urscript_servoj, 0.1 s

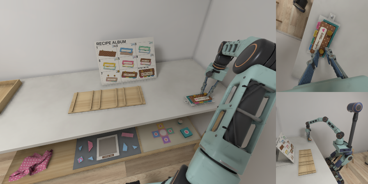R joints 46 48 20 66 -16 68 -162, 537 -361 48, 0 0 -100, 70 71 0, 27. Torso joints 237. Base. Camera 3 127 580, 73 -7 -68, -10 -99 0
servoj([0.8081, 0.8454, 0.3479, 1.1472, -0.2730, 1.1946, -2.8283])
rq_move(205)
set_torso([0.237])
set_base([0.000, 0.000, 0.0000])

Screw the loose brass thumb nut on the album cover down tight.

servoj([0.8123, 0.8398, 0.3480, 1.1576, -0.2725, 1.1897, -2.8305])
rq_move(233)
